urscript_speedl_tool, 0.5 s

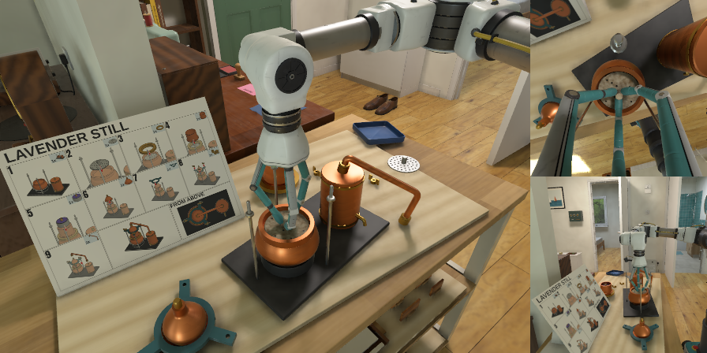R 11 442 468, 0 100 0, 95 0 -31, 8, tips 0 -10 198, 10 6 198, -10 6 198. Base. Camera 1329, -4 58 81, 100 7 0

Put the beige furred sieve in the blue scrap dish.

speedl(in_tool([-0.001, 0.001, -0.100, 0.00, 0.00, 0.00]), a=5)
rq_move(255)
set_thumb([0.000, 0.000, 0.000])
set_index([0.000, 0.000, 0.000])
set_middle([0.000, 0.000, 0.000])
set_base([0.000, 0.000, 0.000])
